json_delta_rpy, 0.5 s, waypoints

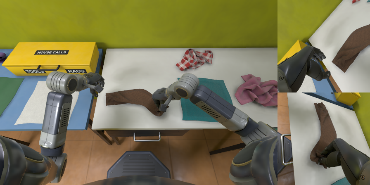R 378 -112 818, -17 -19 -97, 65 72 -25, 1, tips 15 36 125, 21 52 126, 2 52 125, -13 47 122, -28 49 109. L 449 200 872, 0 0 -100, -97 25 0, 47, tips 15 -16 125, 21 -77 126, 4 -78 125, -12 -78 122, -28 -80 109. Base. Head 0 58. Camera 102 0 1405, 53 0 -85, 0 -100 0

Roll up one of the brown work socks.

{"right": {"position": {"x": 10.0, "y": 10.0, "z": 6.0}, "rotation": {"roll": -12.9, "pitch": 11.3, "yaw": -0.2}, "grip": 0.00, "thumb": {"thumb_x": 7.0, "thumb_y": 48.1, "thumb_z": -27.1}, "index": {"index_x": -2.9, "index_y": -26.9, "index_z": -14.0}, "middle": {"middle_x": 3.0, "middle_y": -12.3, "middle_z": -6.1}, "ring": {"ring_x": 0.1, "ring_y": 0.2, "ring_z": -0.5}, "little": {"little_x": 0.2, "little_y": -0.1, "little_z": -0.1}}, "left": {"position": {"x": -0.6, "y": -0.1, "z": -1.0}, "rotation": {"roll": 0.0, "pitch": 0.0, "yaw": 0.5}, "thumb": {"thumb_x": 0.1, "thumb_y": -0.1, "thumb_z": 0.0}, "index": {"index_x": 0.1, "index_y": -0.5, "index_z": 0.1}, "middle": {"middle_x": 0.5, "middle_y": -0.6, "middle_z": 0.1}, "ring": {"ring_x": -0.3, "ring_y": 0.5, "ring_z": -0.4}, "little": {"little_x": -0.3, "little_y": 0.1, "little_z": 0.3}}, "base": {"forward": -0.2, "left": -0.6, "turn_left": 0.0}, "head": {"pan": 0.1, "tilt": 0.0}}
